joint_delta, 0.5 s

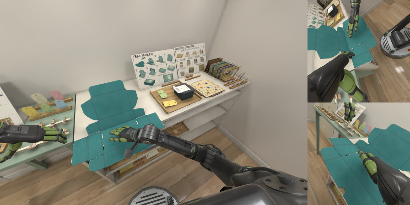R joints 28 17 -56 116 26 -67 28, 377 83 857, -1 26 -97, 73 66 17, 28, tips 56 104 75, 27 143 97, 4 150 106, -17 142 102, -40 123 85. L joints 82 86 -79 108 105 -79 -46, 364 399 981, -11 27 -96, -37 88 29, 96, tips 17 35 108, 21 -130 107, 4 -131 108, -13 -131 105, -31 -125 84. Torso joints 429. Base. Camera 102 -15 1403, 71 -16 -69, -22 -98 0

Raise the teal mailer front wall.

R422621481598467620437499t500500500i500500500m500503496r500503496l500500500 L500500500501500500501500t499502499i500500500m500500500r500500500l500499499 B500500500
